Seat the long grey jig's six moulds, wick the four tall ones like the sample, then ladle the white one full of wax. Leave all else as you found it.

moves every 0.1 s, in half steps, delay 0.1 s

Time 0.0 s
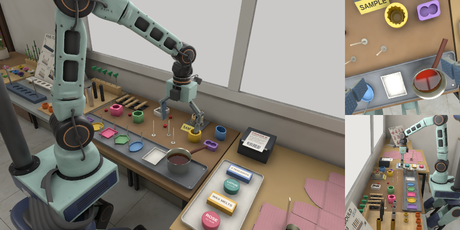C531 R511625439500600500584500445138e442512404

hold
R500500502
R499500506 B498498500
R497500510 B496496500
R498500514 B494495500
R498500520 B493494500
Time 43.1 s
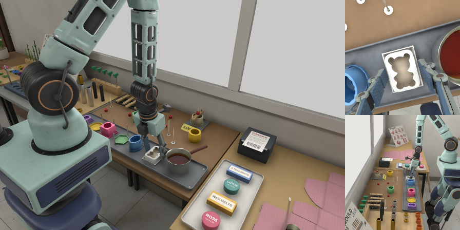C531 R487648427509599514584500446065e477491413

R500446500498500502500
R500426500494500503515
R509420507494500503500
R522430520495500505500
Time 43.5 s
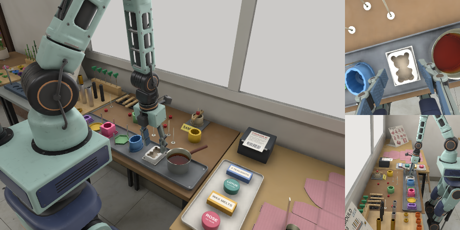C531 R487637427509599512584499445065e468482405

R544456533495500505500
R560482547495500505500
R571498558495500505500e546526519
R580506561496500502500
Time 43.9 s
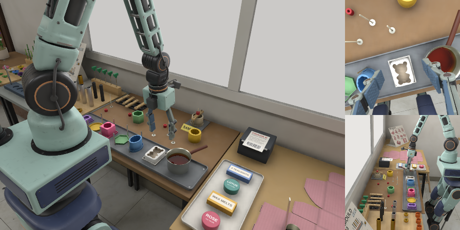C531 R495627434506600508584499445080e465479399

R579510559496500502500
R580510561494500503500
R580510561494500503500
R575512558496500502500
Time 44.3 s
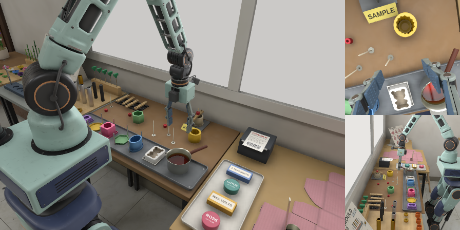C531 R512629448503600504584500445080e476487406

R564520549496500502500
R553526540
R531526525
R513522511500500498500
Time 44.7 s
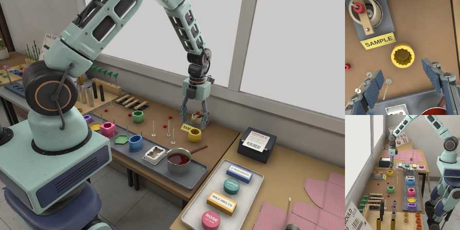C531 R527634459500600500584500445080e487500414

hold
hold
hold
hold
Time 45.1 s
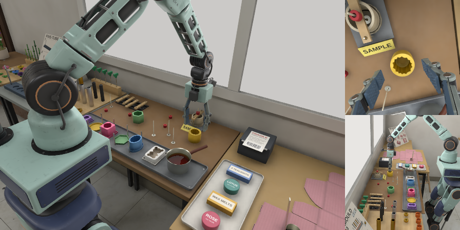C531 R528636460500600500584500445080e487501415

R500516500500500500494
R500532500
R500544500
R502544500
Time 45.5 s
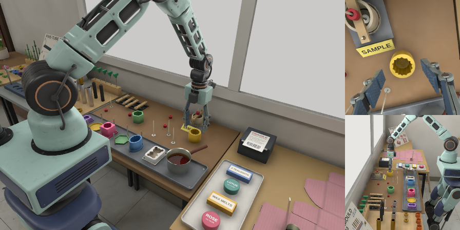C531 R528639460500600500584500445074e488503416

R500536500
R500522500
R500508500
R500502500
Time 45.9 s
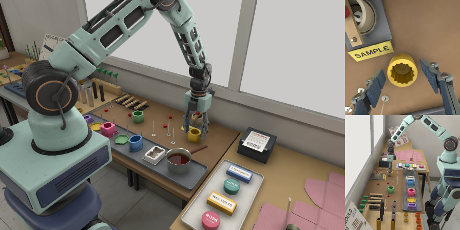C531 R528647460500600500584500445074e491508419

R500500500500500500475
hold
hold
hold
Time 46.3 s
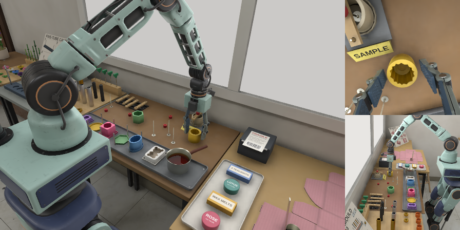C531 R528647460500600500584500445060e491508419

hold
hold
hold
hold
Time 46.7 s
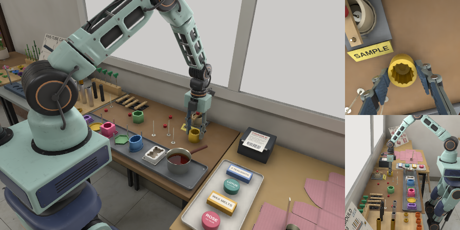C531 R528647460500600500584500445052e491508419

R500486500500500500496
R500466502
R498438502
R494420501
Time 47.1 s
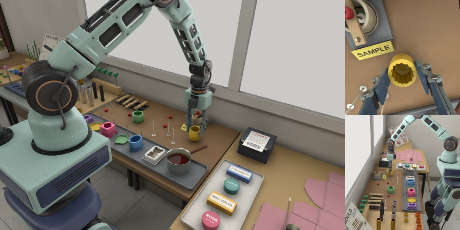C531 R528642460500600500584500445052e490506418

R480414500
R464426504
R447440510
R429458512
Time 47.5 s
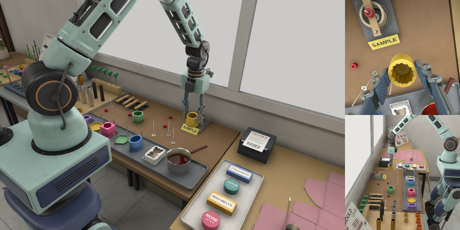C531 R521623461501600500584499445052e479492412

R413476512
R401488514
R395496514
R391500517
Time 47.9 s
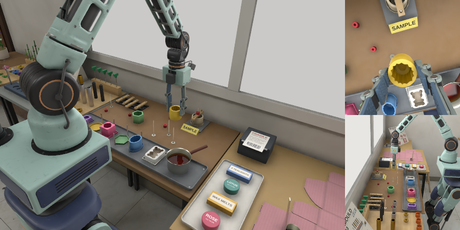C531 R503620463501600500584499445052e470487412

R395500516
R395500514
R393500514
R395500516
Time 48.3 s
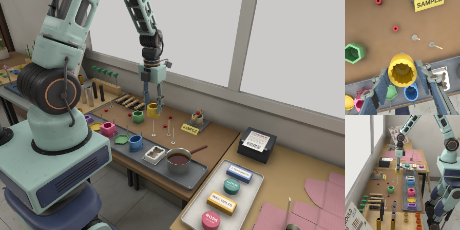C531 R479620466501600500584499445052e459482414

R395500516
R395500514
R393500516
R393500516
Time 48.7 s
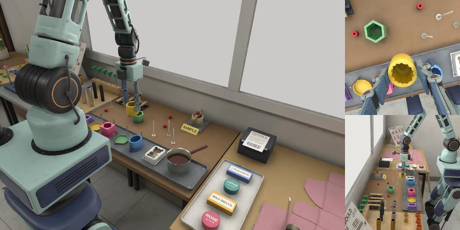C531 R456620470501600499584499445052e449480416

R393500516
R395502514
R395508514
R401518516
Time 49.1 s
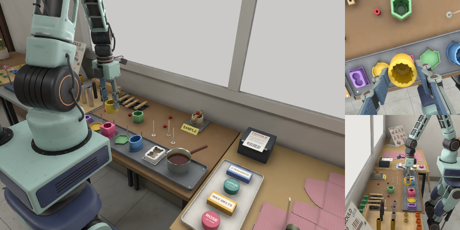C531 R433620473501600499584499445052e439480419

R417534514
R437550509
R459564507
R478566505
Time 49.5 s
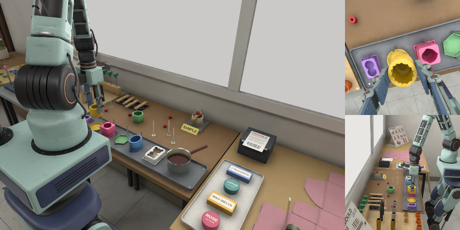C531 R416629475501600499584499445052e430485427

R490552501
R496530500
R500514498
R502504500
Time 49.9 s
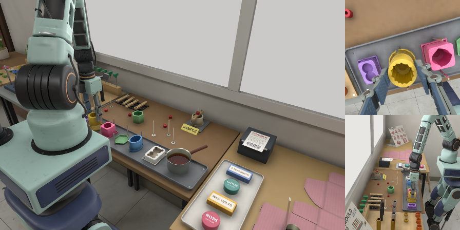C531 R414639475500600499584499445052e427491436

hold
hold
R500510500
R498520500
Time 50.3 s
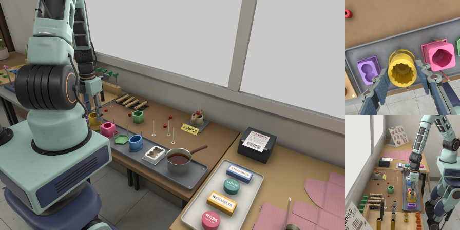C531 R414639475500600499584499445052e427492436

R498524500
R500522502
R500518500502500500500
R500510500
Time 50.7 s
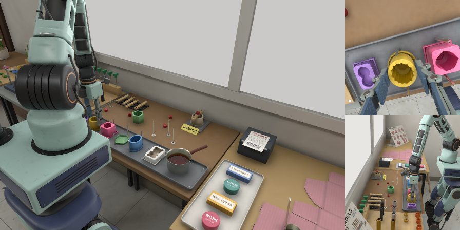C531 R414645475500600499584499445052e426495439

hold
hold
R500502500500500500513
hold
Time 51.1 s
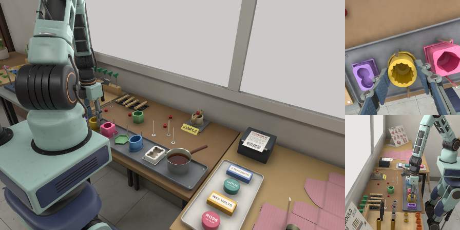C531 R414645475500600500584500445052e425495440

hold
hold
R500492500
R500480500
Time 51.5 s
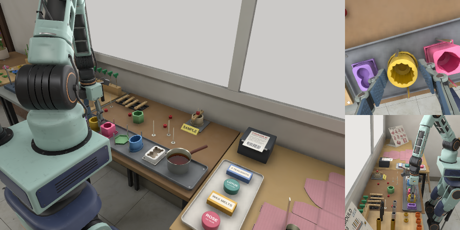C531 R414645475500600500584500445065e425495439

R502464500e518478478
R506446503
R521442510498502500511
R542456517498506500500
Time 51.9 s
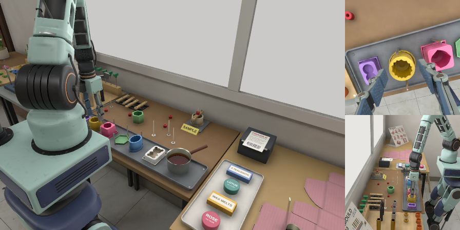C531 R415636476500600500584500445065e428491435

R567474526500508500500
R582490533500510500500
R589504536500512500500
R591512538500512500500
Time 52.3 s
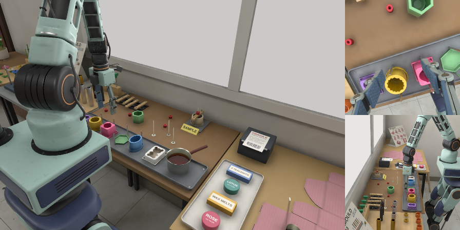C531 R430631482500600500580500440076e436489432

R593512538500512500500
R591512536500512500500
R582512533500510500500
R570512528502508498500
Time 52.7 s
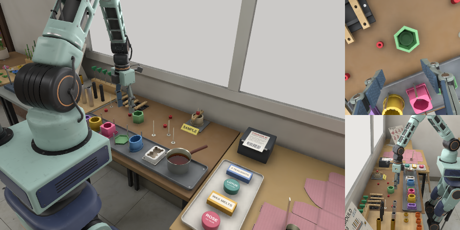C531 R452635491499600499574500432076e449495437

R553508522502506498500
R534504514500504500500
R519502508
hold
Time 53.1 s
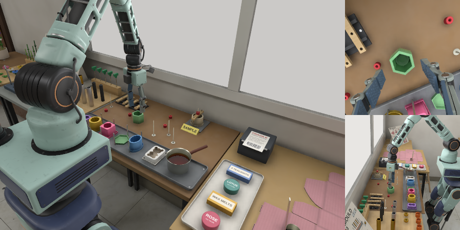C531 R460636495500600499571500430076e453498438

R500500500
hold
hold
R500514500502502500494
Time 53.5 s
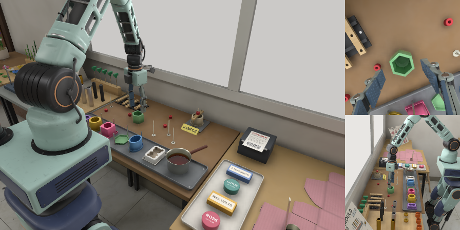C531 R461636495500600499571500430076e454499438

R500530502
R500544502
R500546500
R500536500500500498500
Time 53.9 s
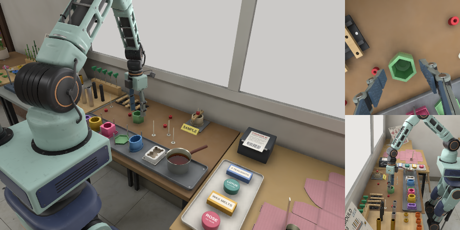C531 R461643495500600500571500429070e454502441

R500520500
R500508500
hold
hold
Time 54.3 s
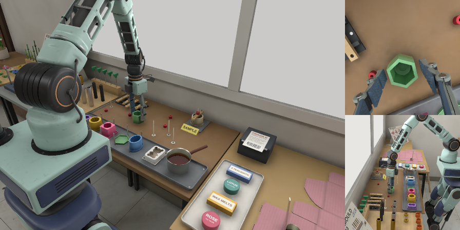C531 R461647495501600500571499429070e454505444

R500500500500500500475
hold
hold
hold
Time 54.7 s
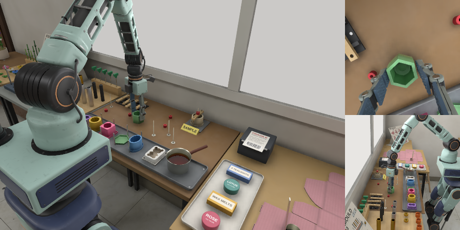C531 R461647495501600500571499429051e454505444

hold
hold
hold
hold
R500486500
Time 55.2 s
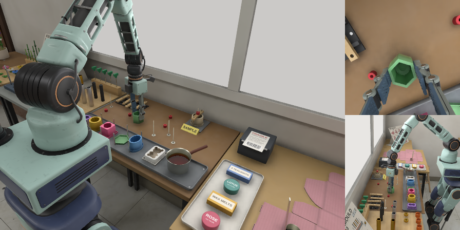C531 R461647495501600500571499429046e454505444

R500468498
R494446485500498500500
R488432467500496502500
R483436442500492502500
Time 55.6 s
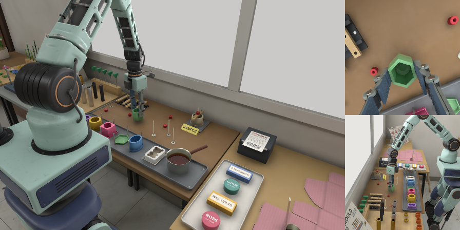C531 R460640494501600500571499430046e453500440

R477450420500488500500
R471462407498486500500
R471470403498486500500
R471476403498486500500
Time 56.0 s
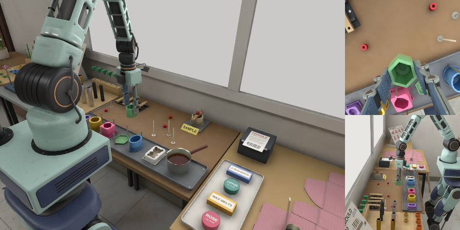C531 R455629478500600501576500436046e450487426

R471480407498486500500
R477502420498488500500
R483528438498492500500
R490554467
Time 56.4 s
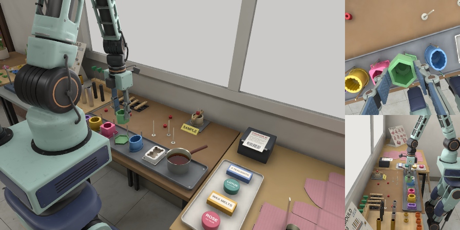C531 R450625458501600501583500444046e446479414

R496564486498498500500
R500552496
R500532500
R500514500
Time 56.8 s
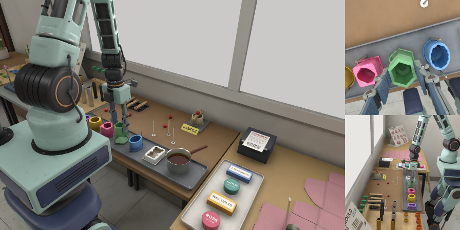C531 R448637453500600500584499446046e446484423

R500504500
hold
hold
R500510500
R498520500
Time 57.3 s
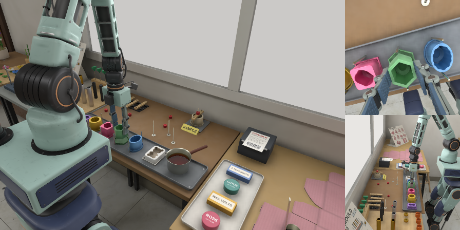C531 R448639453500600500584499445046e446485425

R498524502
R500522500
R502516500
R500510500
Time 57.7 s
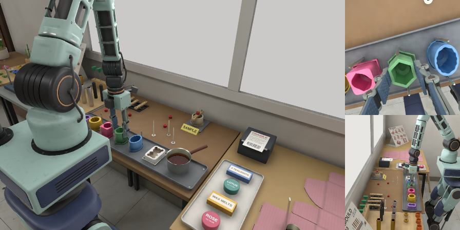C531 R448644453500600500584499445046e446489430

hold
R500502500
hold
hold
R500500500500498500515
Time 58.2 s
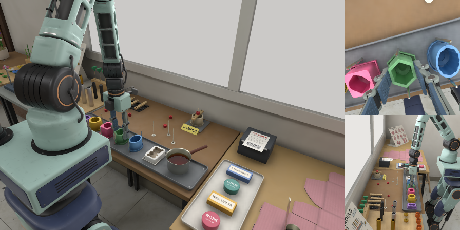C531 R448645453500600500584500445046e446490431

hold
hold
hold
R500498500
